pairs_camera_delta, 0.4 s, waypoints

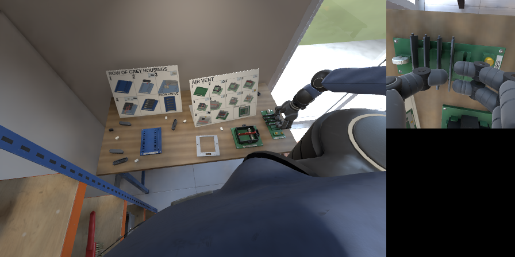R 522 -43 986, -2 41 91, 13 90 -41, 7, tips 0 -15 159, 15 14 160, -15 14 160. Camera 1720, -1 -53 -85

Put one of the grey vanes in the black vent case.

position x=-2 y=+10 z=+20 rotation rx=+0.0 ry=+0.2 rz=+0.4 grip=-1 thumb thumb_x=+0 thumb_y=+0 thumb_z=+0 index index_x=+0 index_y=+0 index_z=+0 middle middle_x=+0 middle_y=+0 middle_z=+0
